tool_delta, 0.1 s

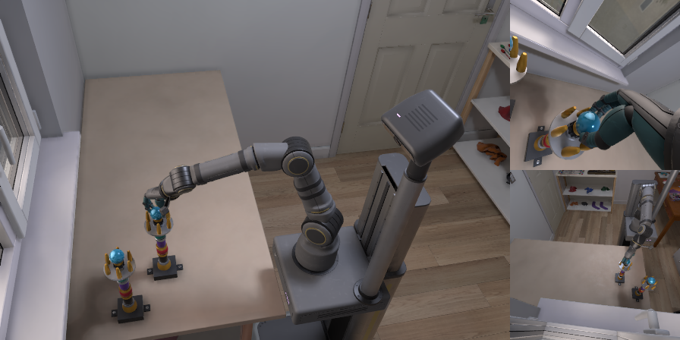R -243 1139 958, 1 100 -2, -84 2 54, 32, tips 12 17 104, 20 62 105, 5 61 105. Base. Camera 1453, 3 70 71, 100 -5 0

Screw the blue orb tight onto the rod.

R501500500498500575485t502516496i499490498m500491498 B500500500
